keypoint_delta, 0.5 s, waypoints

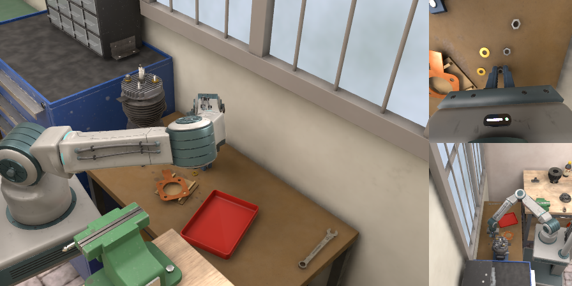R -10 931 1080, -1 100 1, 78 1 63, 12. Base. Camera 943, 1 61 79, 100 -2 0

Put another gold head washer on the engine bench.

R500492500489500491511501509 B500500500
